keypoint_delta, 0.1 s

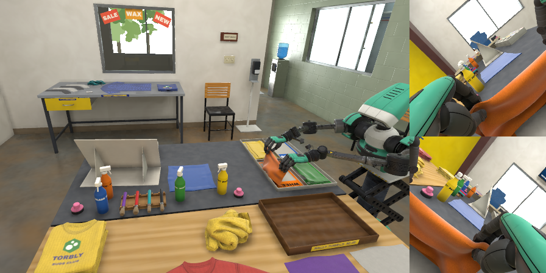R 432 698 1334, -49 85 -17, -79 -52 -31, 0, tips 13 45 122, 21 57 126, 3 57 125, -13 50 122, -27 52 110. L 469 701 1149, -51 86 -3, 86 51 2, 0, tips 20 -46 122, 21 -61 127, 5 -54 125, -13 -49 121, -28 -51 109. Base. Camera 806, 2 41 91, 100 -4 0

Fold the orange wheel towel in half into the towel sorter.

R501507500499499501499499501t508535478i499475488m502487494r500500500l500500500 L501507500499500500499500500t501467479i499529486m500511494r500500500l500500500 B500500500
